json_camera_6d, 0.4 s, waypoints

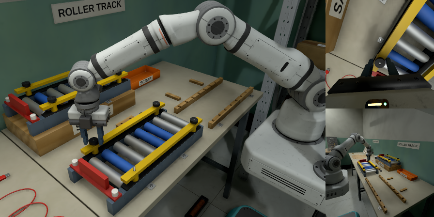R -221 102 811, -2 85 52, 100 4 -3, 38. Base. Camera 622, 2 -85 -52
{"arm": {"position": [-0.221, 0.102, 0.811], "rotation": [0.044, -0.522, 0.852, 0.999, 0.038, -0.029], "gripper": 0.038}, "base": [0.000, 0.000, 0.000]}

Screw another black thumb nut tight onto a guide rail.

{"arm": {"position": [-0.221, 0.103, 0.812], "rotation": [-0.762, -0.350, 0.545, 0.648, -0.386, 0.657], "gripper": 0.038}, "base": [0.000, 0.000, 0.001]}
